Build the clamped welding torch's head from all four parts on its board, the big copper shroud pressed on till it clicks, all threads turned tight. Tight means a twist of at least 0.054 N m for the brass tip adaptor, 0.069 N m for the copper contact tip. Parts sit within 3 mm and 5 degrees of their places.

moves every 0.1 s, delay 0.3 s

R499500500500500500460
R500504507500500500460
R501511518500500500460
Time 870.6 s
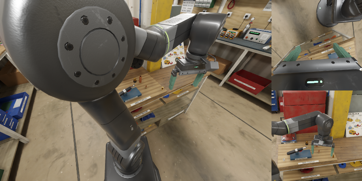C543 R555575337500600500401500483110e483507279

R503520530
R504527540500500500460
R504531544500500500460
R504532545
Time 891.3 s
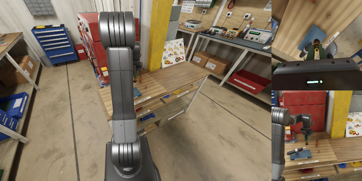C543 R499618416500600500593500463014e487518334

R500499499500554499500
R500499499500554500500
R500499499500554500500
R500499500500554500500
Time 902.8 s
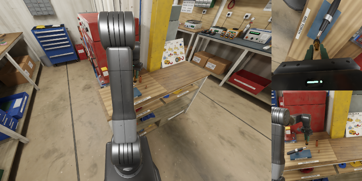C543 R499618416500600500410500544021e487518334

R500499499500443500500
R500499499500444500500
R500499499500444500500
R500499499500443500500
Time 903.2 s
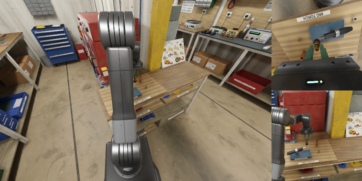C543 R499618416500600500412500453021e487518334

R500499498500443500500
R500499498500443500500
R500499499500444500500
R499499499500444500500
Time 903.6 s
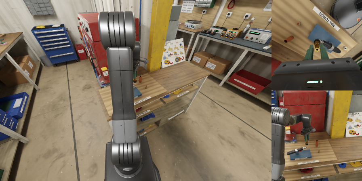C543 R499618416500600500466500406021e487518334

R499500499500443500500
R500499498500443500500
R500499499500444500500
R500499499500448500479
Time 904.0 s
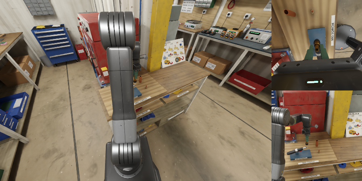C543 R499618416500600500546500411021e487518334

R500500499500469500500
R500500499500494500500
R500499499501513500500
R500499499501525500500
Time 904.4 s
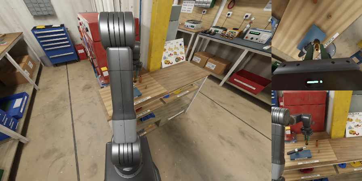C543 R499618416500600499598500479021e487518334

R500499499500538500500
R500499499500548500500
R500499499500553500500
R499499499500554500500
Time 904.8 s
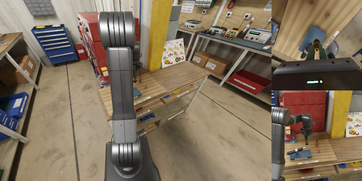C543 R499618416500600500590500457013e487518334

R499499499501554500500
R499499499501554500500
R499499499500554500500
R499499499500554500500
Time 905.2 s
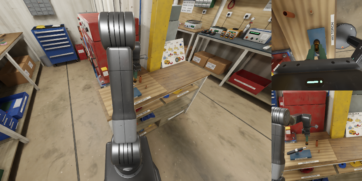C543 R499618416500600500543500410013e487518334

R499499500500554500500
R499499500500554500500
R499499500500554500500
R499499500500554500500
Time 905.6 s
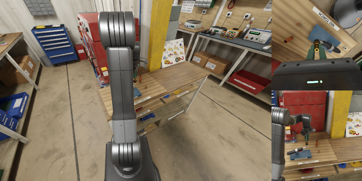C543 R499618416500600500456500410013e487518334

R500498500500554500500
R500498500500554500500
R500498500500554499500
R500498500500554499500
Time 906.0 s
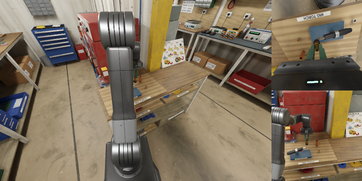C543 R499618416500600500405500469013e487518334

R500498500501554500500
R500498500501555500500
R500498500500555499500
R501498500500554499500
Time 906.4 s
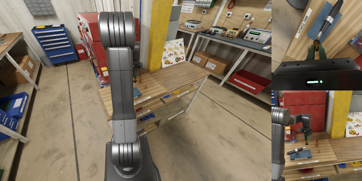C543 R499618416500600499412500547013e487518334

R501498500501554500500
R501498500501554500500
R501498500500554499500
R501498499500554499500
